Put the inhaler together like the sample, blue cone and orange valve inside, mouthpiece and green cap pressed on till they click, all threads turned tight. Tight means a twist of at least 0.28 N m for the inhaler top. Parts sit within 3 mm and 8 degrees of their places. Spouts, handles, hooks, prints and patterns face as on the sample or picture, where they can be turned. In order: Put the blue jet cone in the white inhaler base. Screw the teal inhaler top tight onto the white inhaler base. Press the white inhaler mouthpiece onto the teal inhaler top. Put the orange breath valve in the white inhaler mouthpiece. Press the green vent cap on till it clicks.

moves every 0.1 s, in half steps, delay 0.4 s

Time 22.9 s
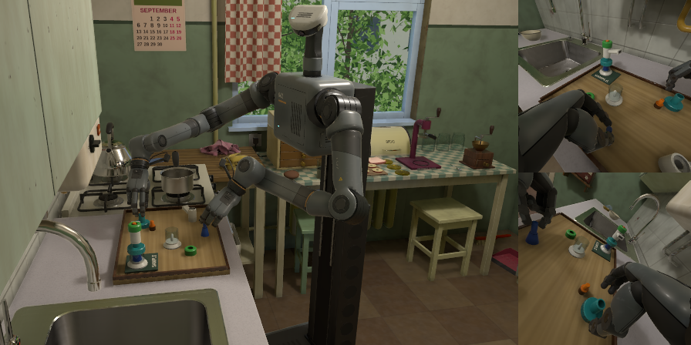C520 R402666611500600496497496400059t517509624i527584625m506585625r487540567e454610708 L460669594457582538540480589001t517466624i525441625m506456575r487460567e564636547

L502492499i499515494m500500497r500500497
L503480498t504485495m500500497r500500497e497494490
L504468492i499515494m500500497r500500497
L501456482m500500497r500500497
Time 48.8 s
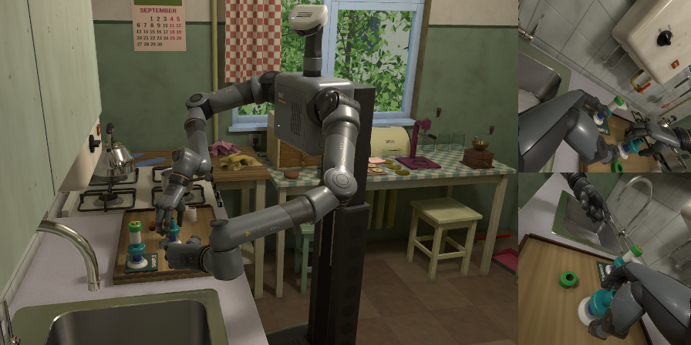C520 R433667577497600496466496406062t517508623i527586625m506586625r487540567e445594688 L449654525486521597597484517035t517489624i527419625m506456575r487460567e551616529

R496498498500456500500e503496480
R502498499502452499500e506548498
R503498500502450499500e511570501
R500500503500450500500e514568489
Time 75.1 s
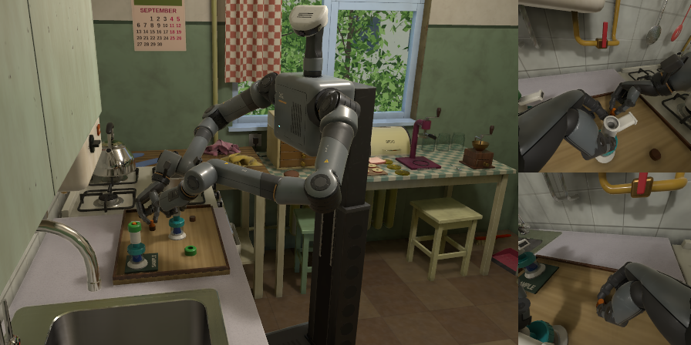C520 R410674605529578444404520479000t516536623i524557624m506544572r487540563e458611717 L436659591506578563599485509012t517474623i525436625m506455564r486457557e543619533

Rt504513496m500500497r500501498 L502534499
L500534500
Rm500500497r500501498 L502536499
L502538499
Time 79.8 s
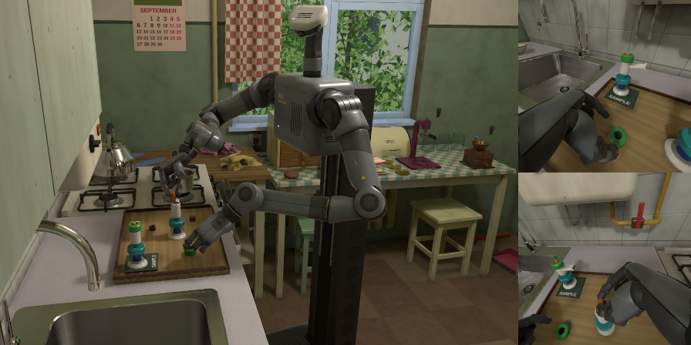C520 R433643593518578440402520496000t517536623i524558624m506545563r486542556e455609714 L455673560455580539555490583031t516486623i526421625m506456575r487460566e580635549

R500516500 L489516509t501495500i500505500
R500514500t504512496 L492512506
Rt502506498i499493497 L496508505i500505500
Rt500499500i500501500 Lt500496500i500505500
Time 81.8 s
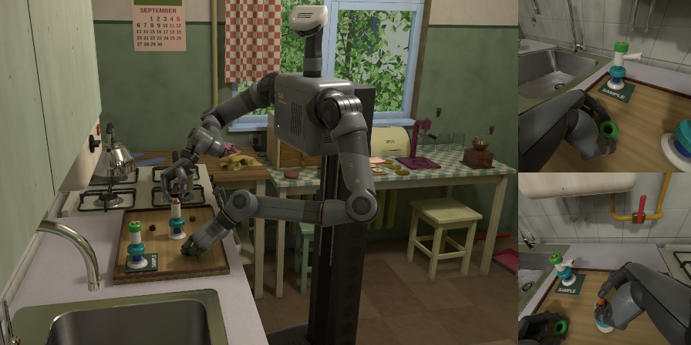C520 R434648593518578440402520496007t517530623i525562625m506544574r487540566e457611714 L451680563456580540555490583017t516478624i525432625m506456568r487460560e576638552

R500458543 L485424527502500499500
R499454558e507456558 L480414536
R502456572e515446572 L477414545
R504460580 L473416554
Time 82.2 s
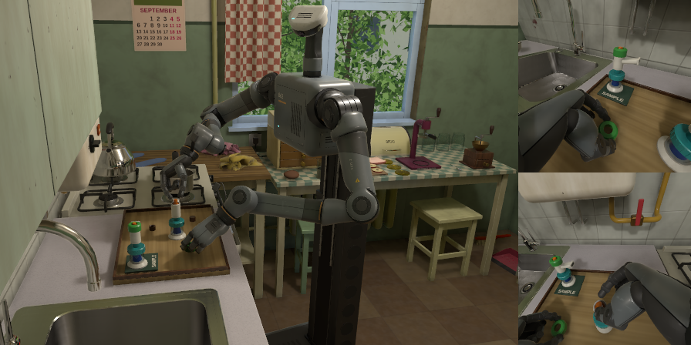C520 R433645594518578440402520496007t517530623i525562625m506544574r487540567e456610716 L451675564456580540555490583017t516478623i525432625m506456565r487459558e575638552

R504466580 L470420556500502497500
R504472570 L468434560
R503480556 L466450564502500499500e425502517
R502488539e528472536 L470472556e439500519
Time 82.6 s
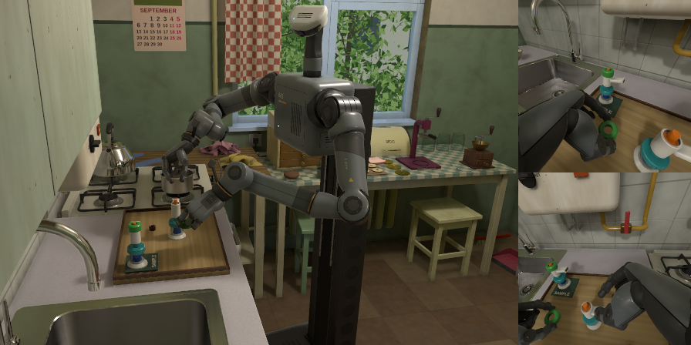C520 R434635606518578440402519496007t517530623i525562625m506544574r487540567e458601728 L447658571456580540555489583018t516478623i525432625m506455564r487458557e567637549

R501494522e526518520 L476498541e461502518
R501498512e519534508 L484514528
R501500504 L493516513
L498510504502500499500
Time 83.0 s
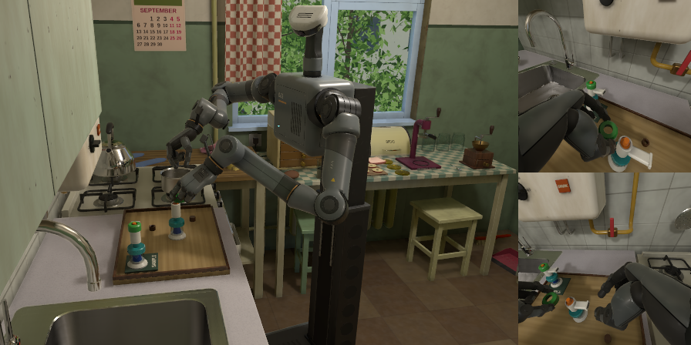C520 R434629622518578440402519496007t517530623i525562625m506544574r487540567e466589742 L440643584457581541555488582018t516478623i525432625m506455564r487458557e551638552

Lt504484497r500499499
hold
hold
L501502502
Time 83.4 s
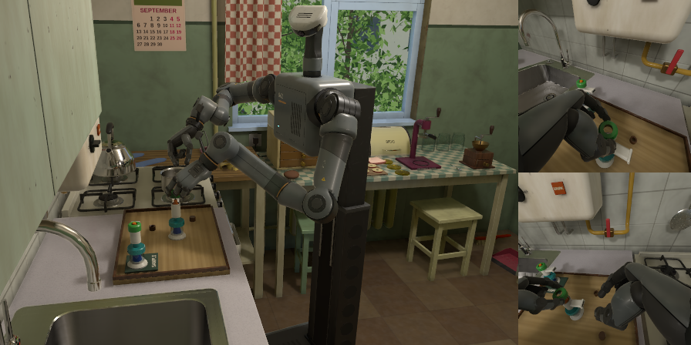C520 R435628626518578440402520496007t517530623i525562625m506544574r487540567e470592745 L437644591457581541555488583018t516478623i525432625m506455564r487458557e546639555

L501506502501500502500
L502512499
L502518499
L500520500
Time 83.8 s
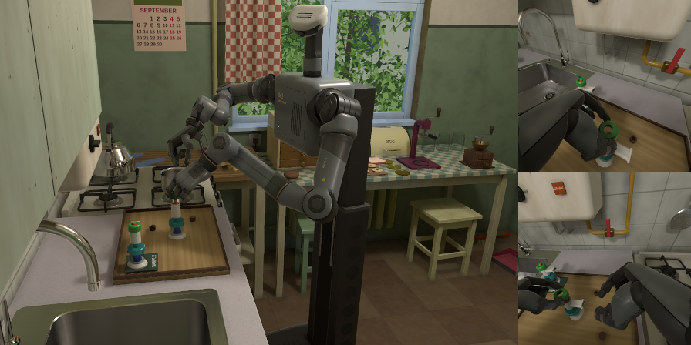C520 R435628625518578440402520496007t517530623i525562625m506544574r487540567e470592745 L437645591458581541555487582018t517478624i525432625m506455564r486457556e545639556

L500518500
L500518500
L500516500
L500512500
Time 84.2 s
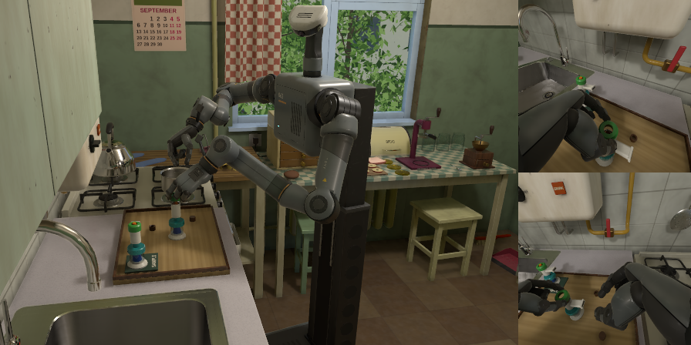C520 R435628625518578440402520496007t517530623i525562625m506544574r487540567e470592745 L437647591457580542555487582018t517478624i525432625m506455564r486457556e547640556

L500508500
hold
hold
L500504500t504473492i498524491m500500501r500500501
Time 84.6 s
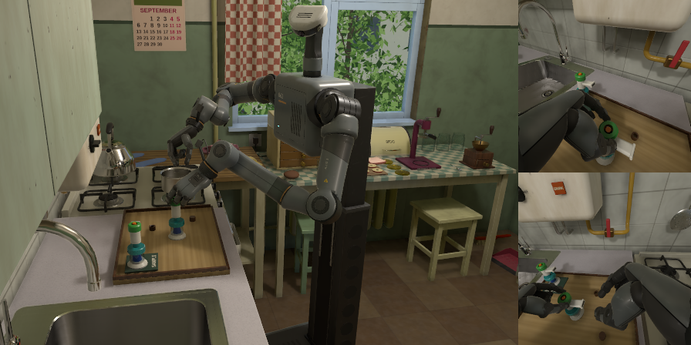C520 R435628625518578440402520496007t517530623i525562625m506544574r487540567e470592745 L437651591457580541555487582018t517478624i525432625m506455564r486457556e549640556

L500506500t505461484i497536483
L500510500t506459483i497537482
L500514500i497538481m500500499
L502522499
L500530497
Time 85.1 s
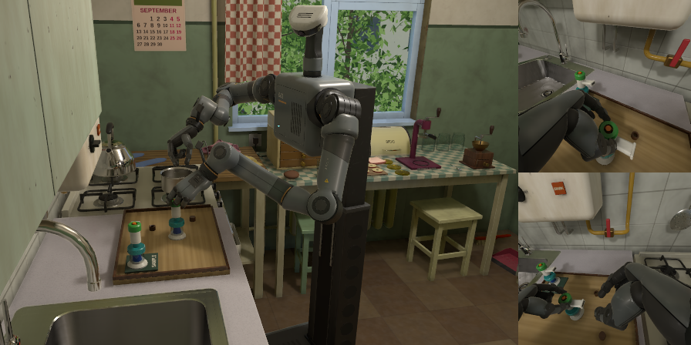C520 R435628625518578440402519496007t517530623i525562625m506544574r487540567e470592745 L437652591457580542555487582018t517478623i525432625m506455564r486457556e549640557

L499536498
L499538498t505461484r500500499
hold
hold
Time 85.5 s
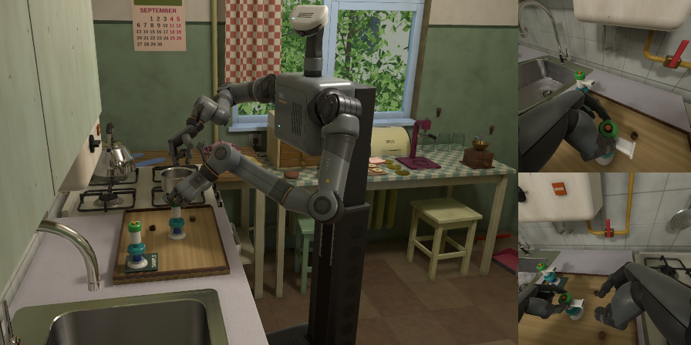C520 R435628626518578440402519496007t517530623i525562625m506544574r487540567e470592745 L437653591456579542556488582016t517476623i525432625m506455564r486457557e550641557

L499532498
L499526498e499498496
L499518498
L499510498t503469490i498530488
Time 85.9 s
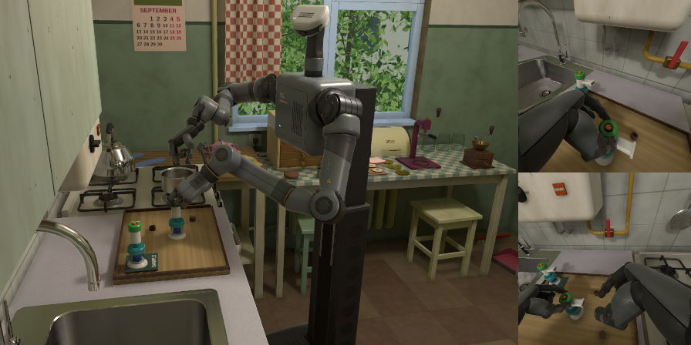C520 R435628626518578440402519496007t517530623i525562625m506544574r487540567e470592745 L437653591455579542556488582016t518476623i525432624m506455563r486457556e550641557

L499506498t501489498i499511497
L499504498t501501500i500499500
L500502500t501501500
Lt501501500i500498500
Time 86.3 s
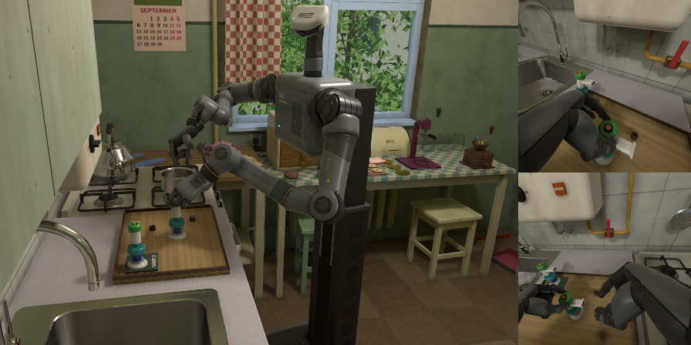C520 R435628626518578440402519496007t517530623i525562625m506544574r487540567e470592745 L437652591456579542555488582016t517476623i525432624m506455563r486457556e550640556

L500500500t500501500i500498500
L500496497t500506500i500495500m500500502r500501502
L504486495t500509500i501491500m500501505r500501505
L508476494t500503500i500496500m500502507r500501505
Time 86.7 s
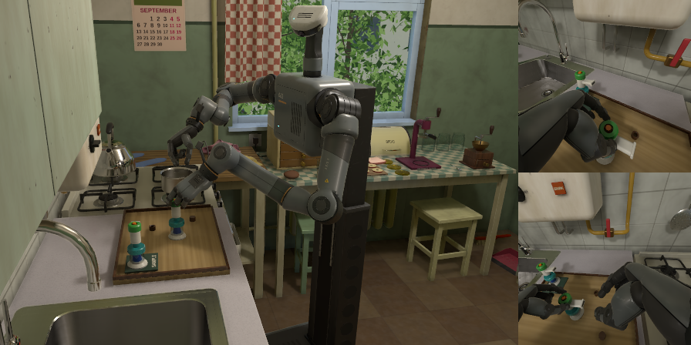C520 R435628625518578440402520496007t517530623i525562625m506544574r487540567e470592745 L437652591457580542555487582020t517479623i526430625m506455563r486457556e549640556

L514464489501500502500t500503500i501495500m500501508r500501505
L521456481i500499500m500500506r500501505
L529450475500500503500r500501505e516490478
L533450474500502503500m500500502
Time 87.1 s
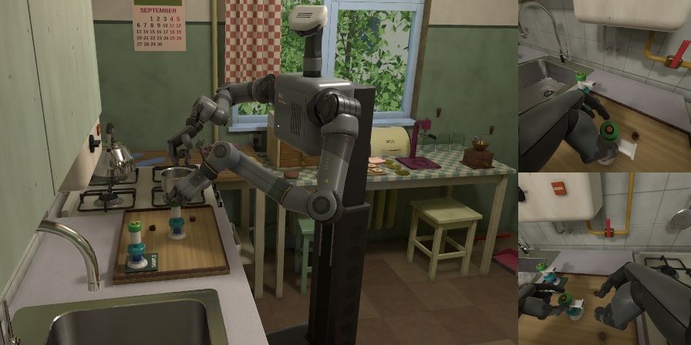C520 R435628625518578440402520496007t517530623i525562625m506544574r487540567e470592745 L437650591457580542555487582030t517485624i526423625m506456567r487458559e549640556

L534458472500502503500m500500501
L529468475
L519480483
L511490491
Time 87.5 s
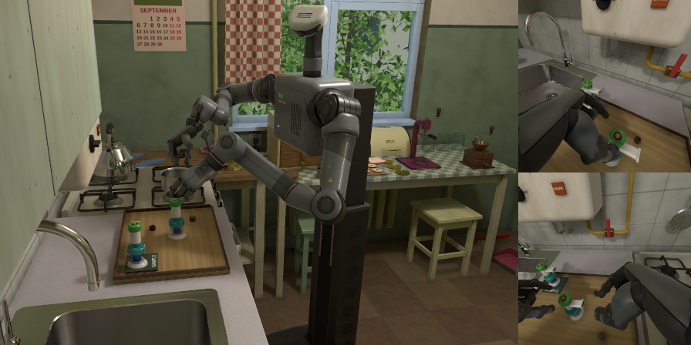C520 R435628625518578440402520496007t517530623i525562625m506544574r487540567e470592745 L442641586456579542555488582031t517487624i526421625m506456574r487459565e551639553

L505496496
hold
L500500500
hold
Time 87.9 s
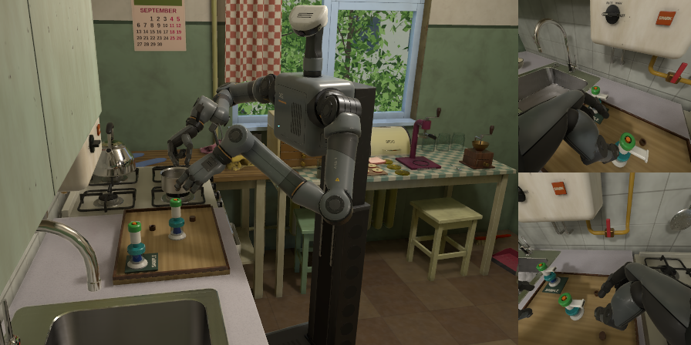C520 R435628625518578440402520496007t517530623i525562625m506544574r487540567e470592745 L448635582455579542556488582031t517487624i526421625m506456574r487459566e556638550

Lt500497500i500503500
L495502504499498498500t500491500i499508500
L490506507496496495500t500488500i499512500
L484510512493494490500t500489500i499512500
L479510519491492485500t500490500i499512500
L474510522488492481500t500491500i500505500
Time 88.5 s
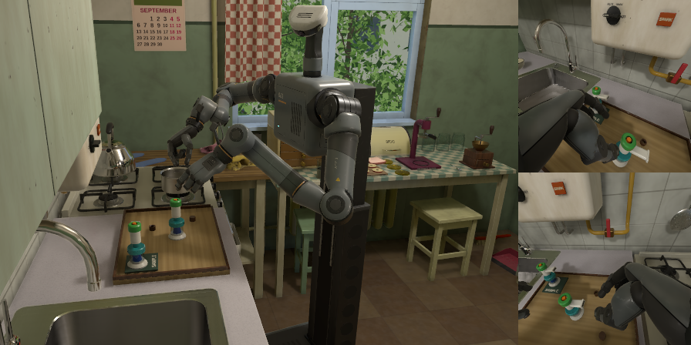C520 R435628625518578440402520496007t517530623i525562625m506544574r487540567e470592745 L448634581455579542556488582029t517486624i526423625m506456574r487459566e556637550

L473508524487492480500t500497500i500504500
L474508522487492480500t500496500i500502500
L476508521488490481500t500497499i499505499
L479512519488490481500t501487496i499514495m500500498r500500498
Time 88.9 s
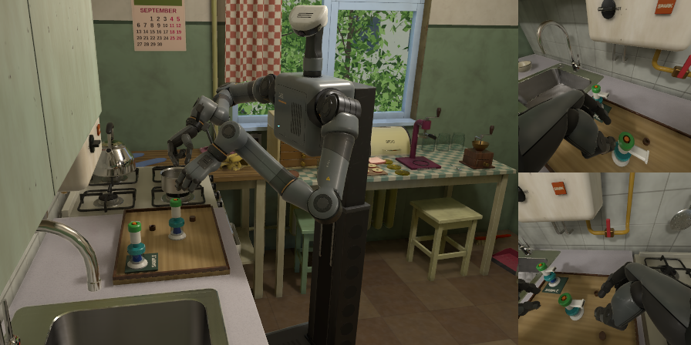C520 R435628625518578440402519496007t517530623i525562625m506544574r487540567e470592745 L444636584460585535551488585009t517472624i525437625m506456574r487459566e548637552

L481516517488492481500t500499500i500499500m500500501r500500501
L485522514488492481500m500500501r500500501
L490526510489492483500i501493503
L494522505491494489500e479490509
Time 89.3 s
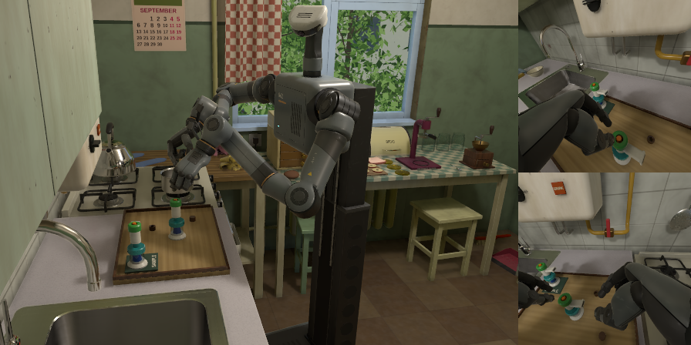C520 R435628625518578440402519496007t517530623i525562625m506544574r487540567e470592745 L439639589471593524543490590001t517467623i525442624m506456574r487459566e533635556

L497514502495498494500
hold
L500502500
hold
